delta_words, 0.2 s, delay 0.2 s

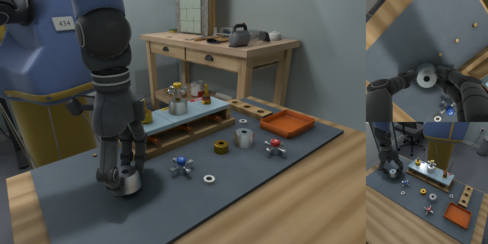R -122 297 394, -1 100 1, 16 -1 99, 45, tips 0 -37 176, 15 30 178, -15 30 178. Camera 1165, -1 43 90, 100 3 0

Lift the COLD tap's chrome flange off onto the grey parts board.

R down 14 tipaway 0 close 15t500515496i500487497m500488497
